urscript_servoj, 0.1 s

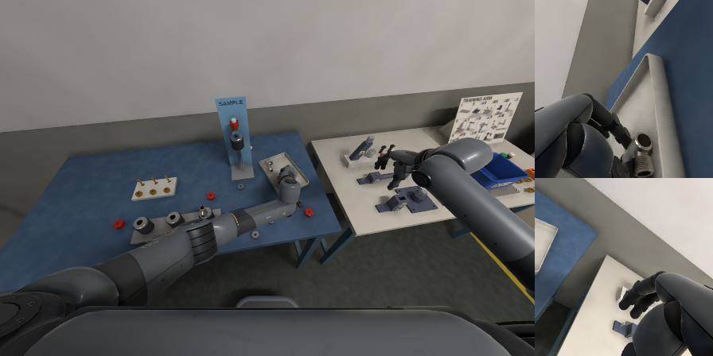R joints -12 65 5 124 48 -64 28, 503 -401 226, 1 0 -100, 100 0 1, 69, tips 17 4 124, 27 90 124, 6 89 124, -13 40 66. L joints 41 -1 -67 47 -26 -50 52, 646 -70 24, 44 41 -80, -82 55 -17, 4, tips 16 -31 123, 25 -60 125, 6 -44 65, -13 -42 58. Torso joints 798. Base. Head 0 52. Camera 125 0 696, 62 0 -79, 0 -100 0
servoj([-0.2012, 1.1267, 0.0794, 2.1688, 0.8455, -1.1228, 0.4948]) # right
rq_move(72) # right
set_thumb([0.017, 0.004, 0.124]) # right
set_index([0.027, 0.090, 0.124]) # right
set_middle([0.006, 0.089, 0.124]) # right
set_ring([-0.013, 0.040, 0.066]) # right
servoj([0.7077, -0.0105, -1.1733, 0.8197, -0.4578, -0.8737, 0.9004]) # left
rq_move(243) # left
set_thumb([0.016, -0.031, 0.123]) # left
set_index([0.025, -0.060, 0.125]) # left
set_middle([0.006, -0.044, 0.065]) # left
set_ring([-0.013, -0.042, 0.058]) # left
set_torso([0.798])
set_base([0.000, 0.000, 0.0000])
set_head([-0.0004, 0.9065])

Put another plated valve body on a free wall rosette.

set_thumb([0.016, 0.004, 0.124]) # right
set_index([0.027, 0.090, 0.125]) # right
set_ring([-0.013, 0.040, 0.067]) # right
servoj([0.7077, -0.0101, -1.1727, 0.8211, -0.4578, -0.8748, 0.8996]) # left
rq_move(238) # left
set_thumb([0.016, -0.029, 0.123]) # left
set_index([0.025, -0.062, 0.125]) # left
set_middle([0.006, -0.044, 0.066]) # left
set_ring([-0.013, -0.042, 0.059]) # left
set_base([0.000, 0.000, -0.0002])
